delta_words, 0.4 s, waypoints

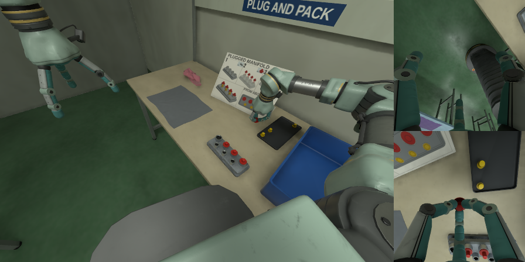R 310 490 526, 11 98 19, -1 20 -98, 10, tips 0 -13 146, 12 7 146, -11 6 145. L -315 217 333, 0 100 0, 94 0 34, 142, tips 0 82 147, 71 -41 147, -71 -41 147. Base. Head -20 48. Camera 602, 0 75 67, 100 0 0

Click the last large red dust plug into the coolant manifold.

R left 142 down 1 near 55 tipnear 3 tipleft 2 close 10t500506497i491496495m508495496 L right 0 tipaway 0 B500500500
